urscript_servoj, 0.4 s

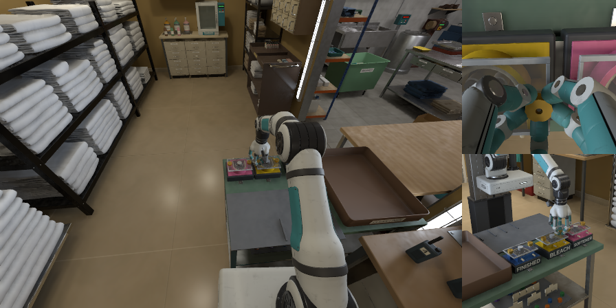R joints -1 50 73 0 57 -37, 717 18 942, 0 0 -100, 78 62 0, 18, tips 0 -17 146, 17 -5 146, 11 13 146, -10 14 146, -17 -5 145. Torso joints 723. Base. Camera 26 186 1673, 72 -2 -70, -2 -100 0
servoj([-0.0251, 0.8796, 1.2760, 0.0029, 0.9874, -0.6475])
rq_move(225)
set_thumb([0.000, -0.017, 0.146])
set_index([0.017, -0.005, 0.146])
set_middle([0.011, 0.013, 0.146])
set_ring([-0.010, 0.014, 0.146])
set_little([-0.017, -0.005, 0.145])
set_torso([0.723])
set_base([0.000, 0.000, 0.0000])

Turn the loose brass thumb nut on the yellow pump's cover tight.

servoj([-0.0229, 0.8794, 1.2739, 0.0064, 0.9906, 0.1764])
rq_move(249)
set_thumb([0.000, -0.004, 0.138])
set_index([-0.002, 0.001, 0.134])
set_middle([-0.003, -0.003, 0.133])
set_ring([0.002, -0.003, 0.134])
set_little([0.001, -0.001, 0.134])
set_base([0.000, 0.000, -0.0001])
